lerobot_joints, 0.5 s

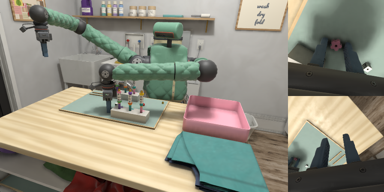R joints 19 121 -11 98 120 -95 52, 519 -738 1150, 0 0 -100, -77 -64 0, 28. L joints 100 -6 -93 85 -81 87 10, 631 -360 883, 0 0 -100, -99 -15 0, 33. Torso joints 479. Camera 1542 -135 1322, -93 -3 -36, -5 100 3
{"right_j1.pos": 19.4, "right_j2.pos": 121.0, "right_j3.pos": -11.1, "right_j4.pos": 98.2, "right_j5.pos": 120.2, "right_j6.pos": -95.4, "right_j7.pos": 51.9, "right_grip.pos": 25, "left_j1.pos": 99.6, "left_j2.pos": -6.3, "left_j3.pos": -92.6, "left_j4.pos": 85.4, "left_j5.pos": -80.7, "left_j6.pos": 86.9, "left_j7.pos": 9.7, "left_grip.pos": 30, "t1.pos": 479.3}

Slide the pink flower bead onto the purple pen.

{"right_j1.pos": 19.4, "right_j2.pos": 121.0, "right_j3.pos": -11.1, "right_j4.pos": 98.2, "right_j5.pos": 120.2, "right_j6.pos": -95.4, "right_j7.pos": 51.9, "right_grip.pos": 25, "left_j1.pos": 99.9, "left_j2.pos": -6.3, "left_j3.pos": -92.4, "left_j4.pos": 85.3, "left_j5.pos": -80.4, "left_j6.pos": 87.2, "left_j7.pos": 10.1, "left_grip.pos": 14, "t1.pos": 479.4}
